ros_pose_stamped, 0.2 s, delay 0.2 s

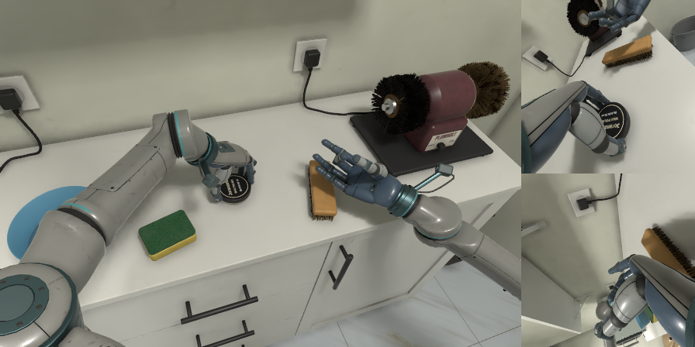R 545 37 167, 16 73 66, 78 32 -54, 61, tips 3 -6 121, 21 101 120, 5 39 110, -13 99 119, -28 102 98. L 587 233 26, -3 -2 -100, -54 84 0, 68, tips 16 -4 123, 21 -88 123, 4 -88 123, -12 -83 120, -28 -83 106. Camera 114 260 610, 65 -11 -75, -12 -99 5
right_pose: {position: {x: 0.5451, y: 0.0375, z: 0.1668}, orientation: {x: -0.396, y: -0.109, z: -0.428, w: 0.805}}
right_gripper: {position: 0.0609}
right_thumb: {thumb_x: 0.0029, thumb_y: -0.0058, thumb_z: 0.1207}
right_index: {index_x: 0.0212, index_y: 0.1008, index_z: 0.1199}
right_middle: {middle_x: 0.0054, middle_y: 0.0395, middle_z: 0.1098}
right_ring: {ring_x: -0.0130, ring_y: 0.0993, ring_z: 0.1194}
right_little: {little_x: -0.0284, little_y: 0.1017, little_z: 0.0983}
left_pose: {position: {x: 0.5875, y: 0.2332, z: 0.0256}, orientation: {x: 0.280, y: -0.960, z: 0.004, w: 0.016}}
left_gripper: {position: 0.0684}
left_thumb: {thumb_x: 0.0155, thumb_y: -0.0045, thumb_z: 0.1229}
left_index: {index_x: 0.0206, index_y: -0.0875, index_z: 0.1228}
left_middle: {middle_x: 0.0036, middle_y: -0.0882, middle_z: 0.1230}
left_ring: {ring_x: -0.0124, ring_y: -0.0831, ring_z: 0.1197}
left_little: {little_x: -0.0275, little_y: -0.0831, little_z: 0.1061}

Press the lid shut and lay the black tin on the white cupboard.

right_pose: {position: {x: 0.5450, y: 0.0373, z: 0.1671}, orientation: {x: -0.396, y: -0.109, z: -0.428, w: 0.805}}
right_gripper: {position: 0.0931}
right_thumb: {thumb_x: 0.0149, thumb_y: -0.0098, thumb_z: 0.1217}
right_index: {index_x: 0.0212, index_y: 0.1038, index_z: 0.1189}
right_middle: {middle_x: 0.0039, middle_y: 0.1032, middle_z: 0.1230}
right_ring: {ring_x: -0.0120, ring_y: 0.1023, ring_z: 0.1204}
right_little: {little_x: -0.0284, little_y: 0.1016, little_z: 0.0980}
left_pose: {position: {x: 0.5875, y: 0.2332, z: 0.0246}, orientation: {x: 0.281, y: -0.960, z: 0.005, w: 0.017}}
left_gripper: {position: 0.0735}
left_thumb: {thumb_x: 0.0156, thumb_y: -0.0011, thumb_z: 0.1230}
left_index: {index_x: 0.0208, index_y: -0.0913, index_z: 0.1228}
left_middle: {middle_x: 0.0037, middle_y: -0.0918, middle_z: 0.1230}
left_ring: {ring_x: -0.0124, ring_y: -0.0864, ring_z: 0.1198}
left_little: {little_x: -0.0275, little_y: -0.0861, little_z: 0.1051}
